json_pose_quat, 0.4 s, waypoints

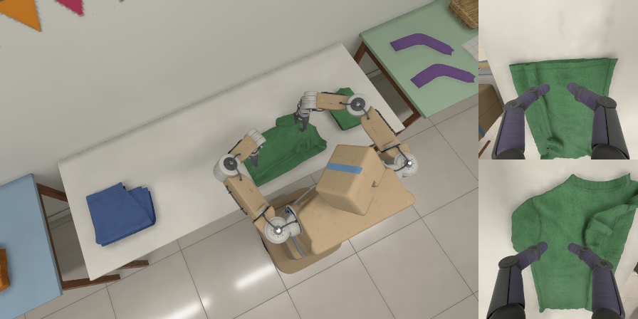R 482 -145 93, 0 1 -100, -100 1 0, 33, tips 0 -25 146, 0 24 146. L 409 183 98, 0 0 -100, 100 0 0, 28, tips 0 23 146, 0 -21 145. Base. Camera -10 423 1512, 30 -12 -94, -44 -90 -2
{"right": {"position": [0.482, -0.145, 0.093], "rotation": [0.004, -0.705, 0.709, 0.001], "gripper": 0.033, "thumb": [0.000, -0.025, 0.146], "index": [0.000, 0.024, 0.146]}, "left": {"position": [0.409, 0.183, 0.098], "rotation": [0.002, -0.706, -0.708, 0.000], "gripper": 0.028, "thumb": [0.000, 0.023, 0.146], "index": [0.000, -0.021, 0.145]}, "base": [0.000, 0.000, 0.000]}

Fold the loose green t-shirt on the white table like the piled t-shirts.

{"right": {"position": [0.485, -0.143, 0.101], "rotation": [0.003, -0.705, 0.709, 0.001], "gripper": 0.036, "thumb": [0.000, -0.026, 0.146], "index": [0.000, 0.025, 0.147]}, "left": {"position": [0.416, 0.182, 0.102], "rotation": [0.001, -0.706, -0.708, -0.001], "gripper": 0.035, "thumb": [0.000, 0.027, 0.147], "index": [0.000, -0.026, 0.146]}}
